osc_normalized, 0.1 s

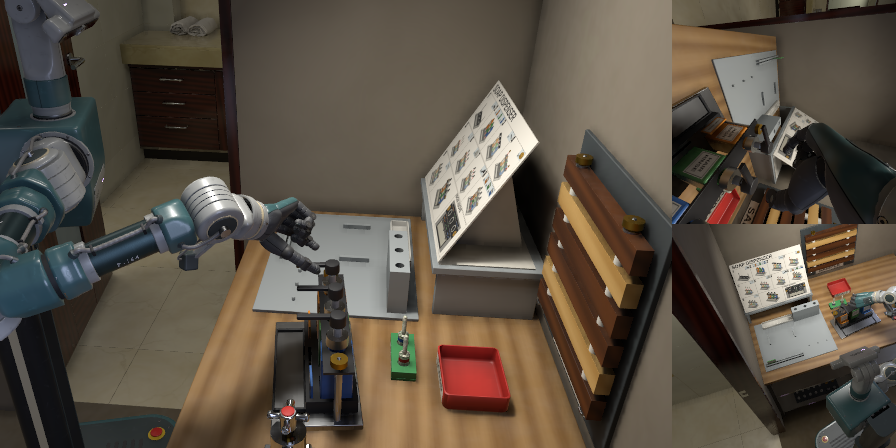R 496 -356 231, 76 -12 -64, 15 99 0, 38, tips 15 10 124, 15 83 125, 6 43 74, -10 40 66, -21 39 59. Base. Camera 357 -1204 750, 18 86 -47, 98 -19 2

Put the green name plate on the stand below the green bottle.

[0.083, 0.150, 0.012, 0.000, 0.000, 0.000, 0.21, 0.000, 0.000, 0.000, 0.000, 0.000, 0.000, 0.000, 0.000, 0.000, 0.000, 0.000, 0.000, 0.000, 0.000, 0.000, 0.000, 0.000, 0.000]
